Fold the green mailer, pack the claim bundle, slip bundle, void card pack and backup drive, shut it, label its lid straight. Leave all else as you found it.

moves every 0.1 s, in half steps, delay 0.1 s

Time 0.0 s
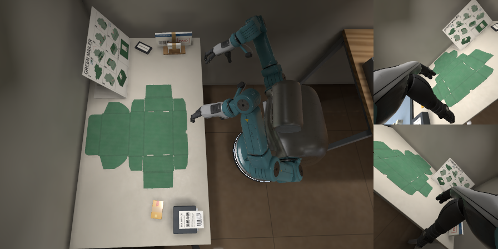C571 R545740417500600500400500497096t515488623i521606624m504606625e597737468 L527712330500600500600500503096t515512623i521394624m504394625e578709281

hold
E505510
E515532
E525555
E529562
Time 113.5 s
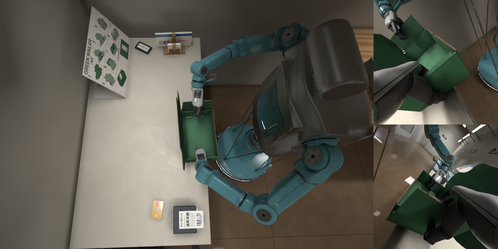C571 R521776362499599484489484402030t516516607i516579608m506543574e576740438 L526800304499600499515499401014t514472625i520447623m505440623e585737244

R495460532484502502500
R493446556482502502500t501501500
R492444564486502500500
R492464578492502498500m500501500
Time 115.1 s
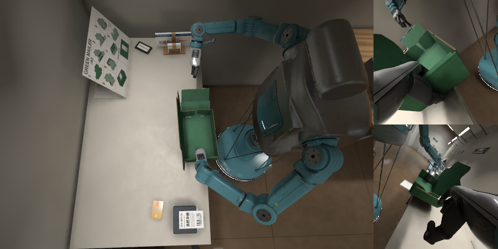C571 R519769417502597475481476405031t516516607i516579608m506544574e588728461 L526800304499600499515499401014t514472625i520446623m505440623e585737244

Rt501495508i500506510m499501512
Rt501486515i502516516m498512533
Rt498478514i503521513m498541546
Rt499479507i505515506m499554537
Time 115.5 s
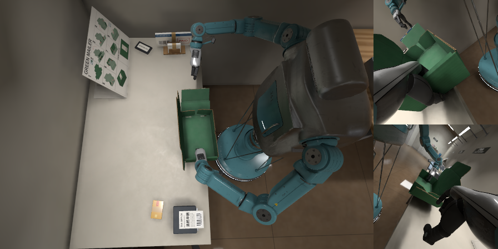C571 R519769417502597475481476405071t515497623i518600624m504567618e588728461 L526800304499600499515499401014t514472625i520446623m505440623e585737244

Rm500544516
Ri502504500m500524502
Rt500497499m500513499
Rt500498500
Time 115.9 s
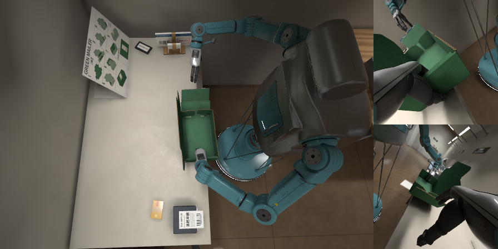C571 R519769417502597475481476405096t516488623i521606624m504604625e588728461 L526800304499600499515499401014t514472625i520446623m505440623e585737244

R496510494498498500500t499509501i500492501m500494500
R497534478496496500500t500515501i500486501m500488500
R497554460492494500500t500516501i500486501m500488500
R499552448488490502500t500513500i500488500m500488500
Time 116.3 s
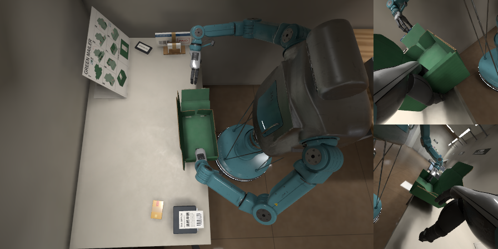C571 R519777410503596471484471405074t515503624i521591626m504593625e587731458 L526800304499600499515499401014t514472625i520446623m505440623e585737244

R498538440486486504500t500512500i500488500m500488500
R498524436484486504500t500506500i500496500m500489500
R500514434484486504500t500505500i500495500m500495500
R500508434484484506500m500499500
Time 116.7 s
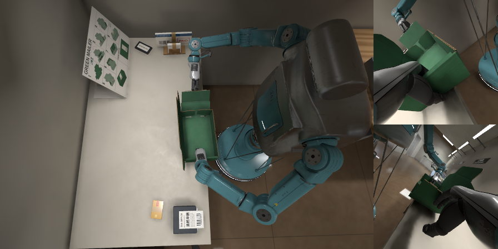C571 R519781396504592460495460408055t515512624i521582626m504582625e584737449 L526800304499600499515499401014t514472625i520446623m505440623e585737244

R498506434484484508500t500510499i500492499m500498499
R498502436488488506500t501517498i500488499m500495499
R502498440492492504500t500498500i500501500m500499500
R501498448m500501501
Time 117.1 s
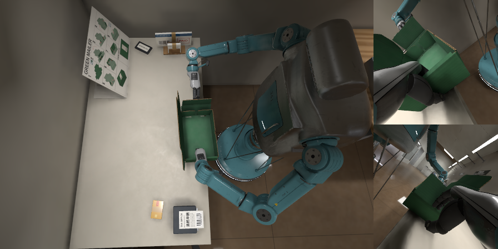C571 R520781384504588453504453412038t516523623i521574625m504578624e581741442 L526800304499600499515499401014t514472625i520446623m505440623e585737244

R501500454498500502500m500503501e498506490
R501502458
R501504462
R501512470
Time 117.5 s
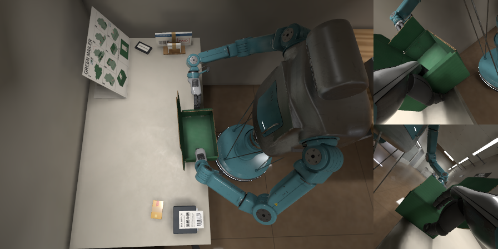C571 R520781375503588452505452412050t515513624i521576625m504579625e580742439 L526800304499600499515499401014t514472625i520447623m505440623e585737244

R501520478i500504500
R500526482
R500528484i501507501
R500524492i500502501m500504502
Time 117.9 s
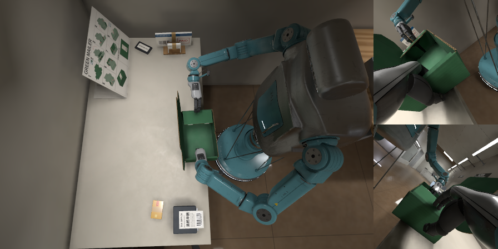C571 R521783371503587451505451413053t515513624i521582625m504581624e580743437 L526800304499600499516499401014t514472625i520446623m505440623e585737244

Ri500499500
R498510500
hold
Ri500498500m500498500
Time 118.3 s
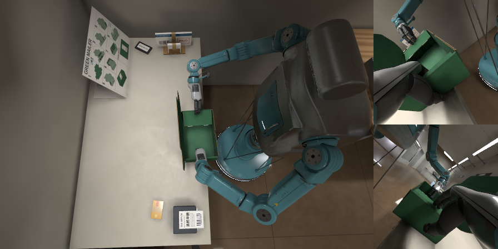C571 R521784371503587451505451413054t515513624i521581625m504583625e580744436 L526800304499600499516499401014t514472625i520446623m505440623e585737244

hold
Ri500498500m500497500
R500514492506500498500
R501520480512500498500i500498500m500496500
R501530478518500500500i500498500
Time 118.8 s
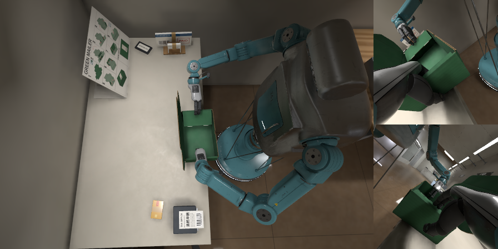C571 R521786368503590456505456411053t515513624i521580625m504581625e580744435 L526800304499600499515499401014t514472625i520446623m505440623e585737244

R498538484524500501500m500497500
R496540484526500501500
R495538480526500501500
R495536476528500501500
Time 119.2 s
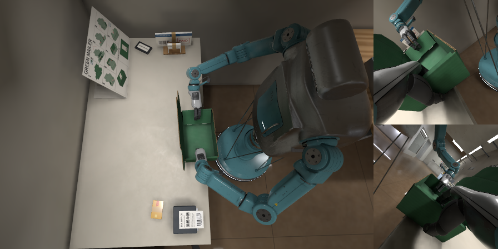C571 R521794365502596473506473404052t515513624i521580625m504580625e577744432 L526800304499600499515499401014t514472625i520446623m505440623e585737244

R495534476528502501500
R496524482518502500500
Rm499499500
Ri500501500
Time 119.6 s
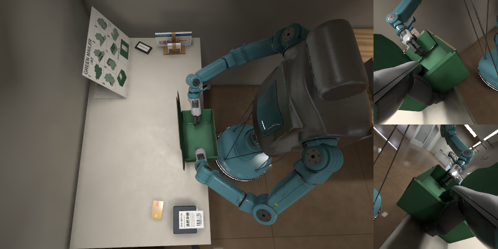C571 R521797362502599483505483402051t515513624i521579625m504579625e575744429 L526800304499600499515499401014t514472625i520446623m505440623e585737244

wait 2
Rm501500500
Rt500505500i500496500
R498504504i500495500
R498506506t500500501i500499500
R498506506t500508499i500495499m500497499
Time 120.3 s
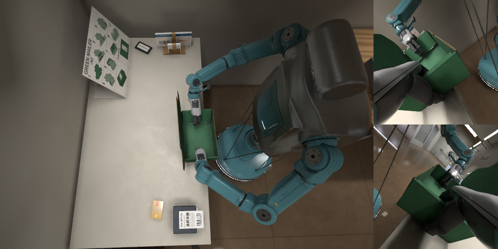C571 R521798363501599483505483402049t515515624i521578625m504580625e575744429 L526800304499600499515499401014t514472625i520446623m505440623e585737244

R496504508t501519496i500488498m500493498
R496502508t502529492i499481496m500489497
R496500506t502524494
R498500502t502524493i499485496m500491499
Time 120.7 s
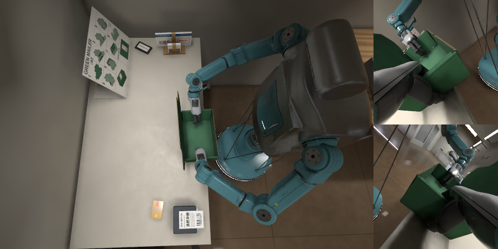C571 R520799365501599484505484401027t515527622i521567623m504571623e575744430 L526800305499600499515499401014t514472625i520447623m505440623e585737244

R498500500t502522494i500486497m500493500
R498500502t502523493i500484496m500492499
R498500504t502524492i500483495m500492498
R496500506498500500500t502525492i500482495m500490498
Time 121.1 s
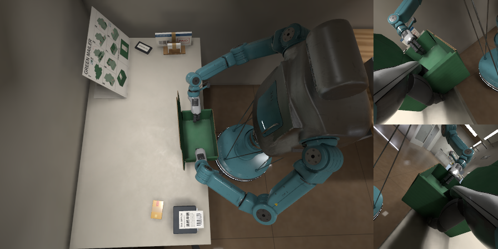C571 R520799365501599483505483402021t515530623i521566624m504567624e576744431 L526800304499600499515499401014t514472625i520446623m505440623e585737244

R496500508496500500500t502524491
R498500508492500500500t502524491i499483495m500491498
R498502508492500500500t502524491i499484495m500491498
R498502508492500498500
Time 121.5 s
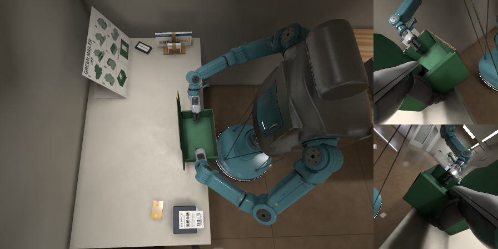C571 R520798367501598479505479402012t516534623i521561624m504562623e577744432 L526800305499600499515499401014t514472625i520446623m505440623e585737244

R496502508492500498500t502523491i499485495m500492498
R498502504494498500500i499486495m500493497
R498500502494498500500t501521491m501493497
R498498502496500500500t502522491i499486495m501492497
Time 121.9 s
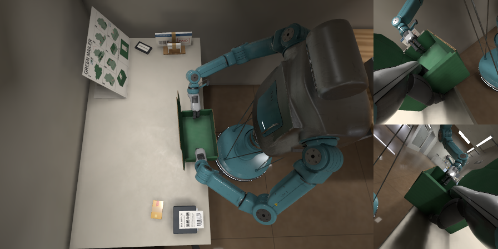C571 R520799368502597474505474404005t516538622i521557623m504558623e577744431 L525800305499600499516499401012t514471625i520447623m505440623e585737244

R498498500
hold
hold
hold
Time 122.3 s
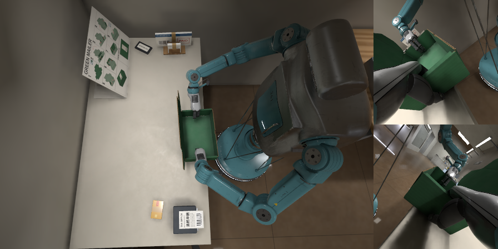C571 R520799368502597474505474404004t516537623i520556624m505557623e577744432 L525800305499600499516499401012t514470625i520447623m505440623e585737244

hold
R498498498
hold
R500498498
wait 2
R498496504486500500500
R498494508474500497500t500517493i500491496m500495497
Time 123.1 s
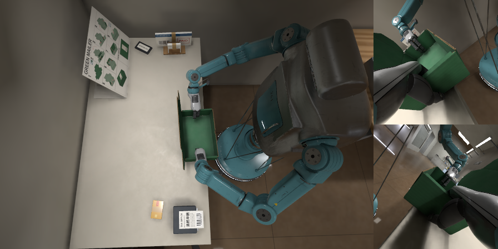C571 R520798368502596473505473404005t516537623i520556624m505557623e578744432 L525800305499600499516499401012t514470625i520447623m505440623e585737244

R498494510468500497500t500514495i500495498m500496498
R498492510468500499500t500513496i500499500m500499499
R500500506476500499500t500513496i500501501m500501500
R500508506t501514496
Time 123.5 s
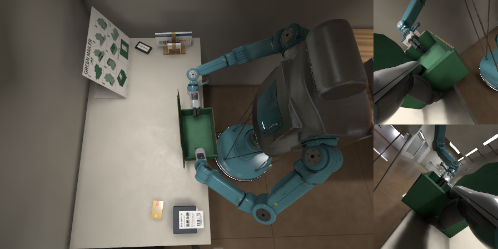C571 R520798368503591458504458409013t514529625i521559625m505555622e579745431 L525800305499600500515500401010t515467624i520445623m505439624e585737244

R500514506t501514496m500503502
R500520506t500513497
R500524506i500495499
R502528506t501513497i500494498
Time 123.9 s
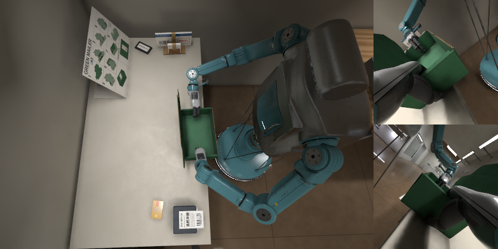C571 R520798368502590457504457410016t515529624i521561625m505558624e578745430 L525800305499600500516501401010t515467624i520445623m504439624e585737244

R502530506
Rt501512497
Ri499494499
hold
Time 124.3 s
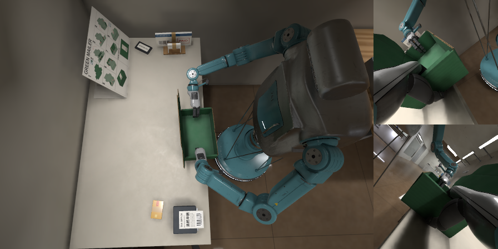C571 R520798368502590457504457410016t515529624i521561625m505558624e578745430 L525800305499600500516501401010t515467624i520445623m504439624e585737244

R500526504t501513497i499493499 L500524492t502487496i500501500
R484518494494502498500t501520495i499488497m500498499 L478518483496504498500t502480494i500505499m500503500
R465510479494506498500t502524493i499485496m500497499 L451510475496508500500t503478492i500507498m500504499
R453502469494508496500m500497499 L431502470496508502500
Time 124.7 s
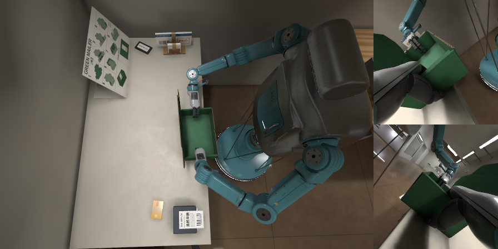C571 R517798367500591458502458409013t516529624i520557624m505556623e576745428 L521800303499600500513500401006t516464624i520444624m504441624e581737246

R455496467494508496500i500491497 L433494472498508502500i500509497m500502499
R475494477492506498500i500495498 L460494485t501481493
L486498498
hold
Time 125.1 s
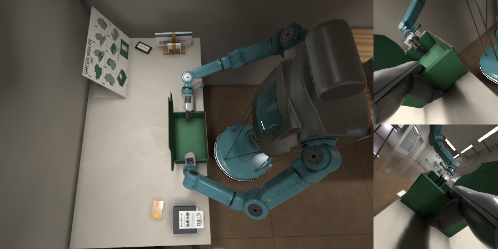C571 R510798363499591459497459409009t515530625i521553623m505555623e572744424 L512799299498600500510500400005t516464624i521445624m504442623e575735249

L500502502
Rt502518495i500498500 Lt501485495i499507498m500501500
R502498494t501506499i500499500 L502504502t500495498i500502499
R502500494t500499500i500501500m500501500 L502506502t500501500i500499500m500499500
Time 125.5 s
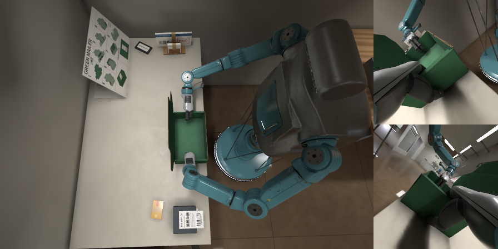C571 R510798363499591459497459409010t514529625i521554623m505555623e572744424 L512799299498600500510500400005t516464624i521445624m504442623e575734249

R502502496t500499500m500502500 L500508502t500501500i500498500m500498500
R502500498t500500499i500502500m500503500 L500504502t500501500i500497500m500497500
R502484502t501500499i500502500m500503500 L500486498t500501499i500497500m500497500
R502462504500500500500t501498499i500507501m500507501 L500466496t500505500i500493501m500494501
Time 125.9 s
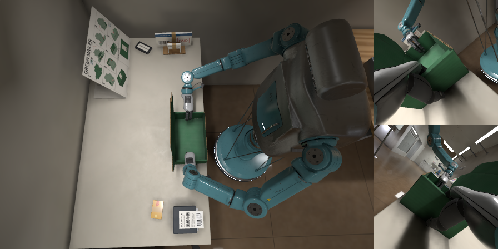C571 R510797362500590457497457410017t514525625i521556623m505557623e572744424 L512799300498600500509500400011t515468625i521443623m504440623e575734249

R500446504506504500500t501495500i500514502m500511502 L500454496502498500500t500511499i500488501m500489501
R500442506514506498500t500497500m500511502 L500448494504496500500t500509500m500491502
R500444506520510497500t500499500e497482542 L498440492510494500500t500505500i500493501
R498446504524512497500 L498434492516490500500
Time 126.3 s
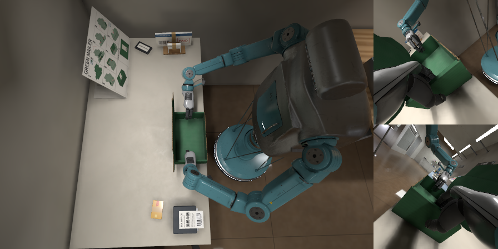C571 R510784364499594466493466406032t515522624i521569625m505569625e573742432 L512787298498600503512503401032t515477624i521431625m504430625e577731244

R498446504526512497500i500501500 L498434494520488501500i500498501
R498450504524512499500m500501500 L498438494520488501500
R498470502514508498500 L500460496512492500500
R500490500i500501500
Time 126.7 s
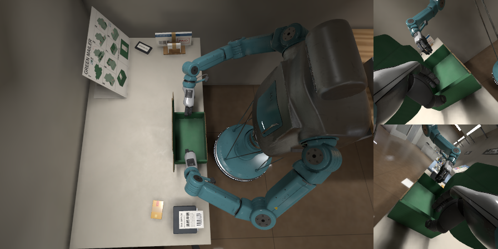C571 R510775365497598481485481403033t515522624i521570625m505570625e571737436 L511775298496599515519515403033t515478624i521429626m504429625e580729239

hold
hold
hold
hold
R502502502
